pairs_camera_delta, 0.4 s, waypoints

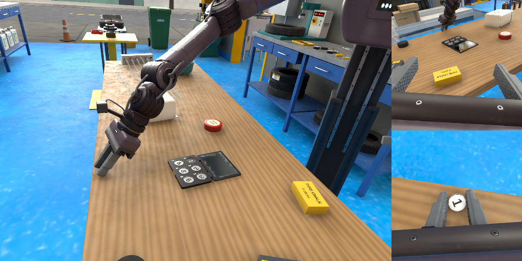R -245 96 631, -59 80 10, -50 -46 74, 25. L 458 41 540, -98 -5 21, 22 -27 94, 110. Camera 1228, 7 -87 -49

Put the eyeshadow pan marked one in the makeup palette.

R: position x=+29 y=-20 z=-2 rotation rx=+0.1 ry=-0.8 rz=-0.6 grip=-2 | L: position x=+0 y=+0 z=+0 rotation rx=+0.0 ry=+0.0 rz=+0.1
